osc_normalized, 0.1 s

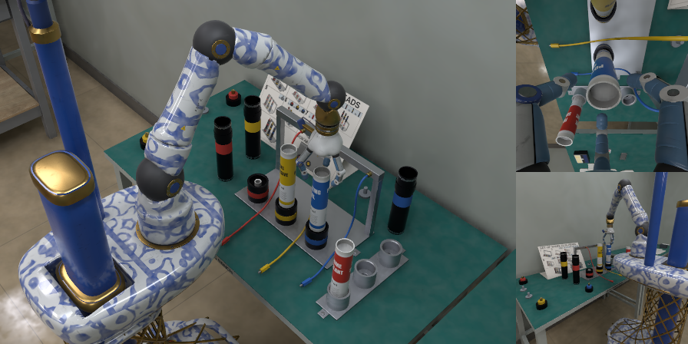R 468 -144 1011, -2 0 -100, 86 -51 -2, 75, tips 0 -45 146, 39 23 146, -39 23 147. Base. Camera -464 -932 2132, 49 55 -68, 74 -67 0

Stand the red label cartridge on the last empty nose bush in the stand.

[-0.036, -0.070, 0.066, 0.000, 0.000, 0.000, -0.10, 0.000, 0.000, 0.000, 0.000, 0.000, 0.000, 0.000, 0.000, 0.000, 0.000, 0.000, 0.000]
